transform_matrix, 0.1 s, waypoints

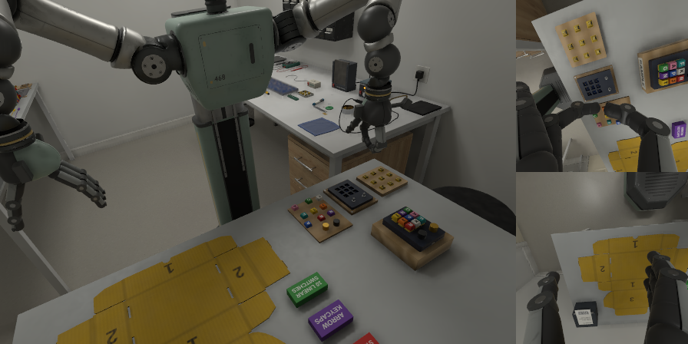R 420 -525 263, 0 0 -100, 0 100 0, 126, tips 0 -75 145, 23 74 147, 0 74 147, -23 74 147. L 508 214 177, 0 0 -100, 94 -35 0, 4, tips 0 12 129, 23 -102 130, 0 -10 131, -23 -102 130. Base. Camera 998 -339 603, -76 33 -56, 46 88 -10
right matrix: -1.000 -0.001 0.000 0.420 -0.001 1.000 0.001 -0.525 0.000 0.001 -1.000 0.263; gripper: 0.126; thumb: 0.000 -0.075 0.145; index: 0.023 0.074 0.147; middle: 0.000 0.074 0.147; ring: -0.023 0.074 0.147
left matrix: 0.350 0.937 0.001 0.508 0.937 -0.350 -0.002 0.214 -0.002 0.002 -1.000 0.177; gripper: 0.004; thumb: 0.000 0.012 0.129; index: 0.023 -0.102 0.130; middle: 0.000 -0.010 0.131; ring: -0.023 -0.102 0.130
base: 0.000 0.000 0.000

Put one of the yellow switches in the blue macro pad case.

right matrix: -1.000 -0.001 0.001 0.420 -0.001 1.000 0.000 -0.525 -0.001 0.000 -1.000 0.263
left matrix: 0.216 0.976 0.007 0.511 0.976 -0.216 -0.006 0.238 -0.005 0.008 -1.000 0.159; gripper: 0.005; thumb: 0.000 0.011 0.129; index: 0.023 -0.102 0.129; ring: -0.023 -0.102 0.129
base: 0.000 0.000 -0.001
